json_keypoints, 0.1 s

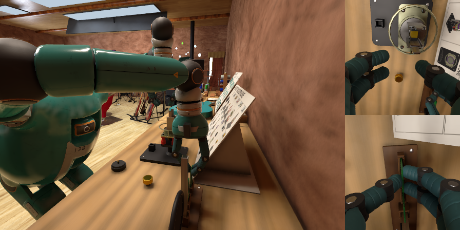R 614 -177 82, 6 0 -100, 100 -3 6, 0, tips 0 -8 145, 12 7 146, -12 7 147. L 493 -8 221, 0 0 -100, 100 -2 0, 31, tips 0 24 145, 12 -24 146, -12 -24 146. Base. Camera 657 -566 328, -22 94 -26, 97 23 -1
{"right": {"points": [607.7, -176.5, 201.5, 604.4, -176.7, 81.1, 624.3, -177.3, 82.2], "thumb": [0.0, -7.6, 145.3], "index": [11.5, 7.3, 146.5], "middle": [-11.5, 7.2, 146.6]}, "left": {"points": [492.3, -7.7, 341.5, 518.2, -8.0, 221.6, 467.3, -7.1, 221.4], "thumb": [0.0, 24.2, 145.0], "index": [11.5, -23.7, 146.0], "middle": [-11.5, -23.8, 146.2]}, "base": [0.0, 0.0, 0.000]}

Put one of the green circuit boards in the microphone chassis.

{"right": {"points": [607.9, -176.6, 201.1, 604.5, -176.8, 80.8, 624.4, -177.3, 81.9], "thumb": [0.0, -0.2, 142.0], "index": [11.5, 1.2, 144.1], "middle": [-11.5, 1.1, 143.7]}, "left": {"points": [491.8, -7.9, 342.0, 517.5, -7.9, 222.0, 466.6, -7.0, 221.9], "thumb": [0.0, 24.3, 145.0], "index": [11.5, -23.6, 146.1], "middle": [-11.5, -24.5, 146.1]}}
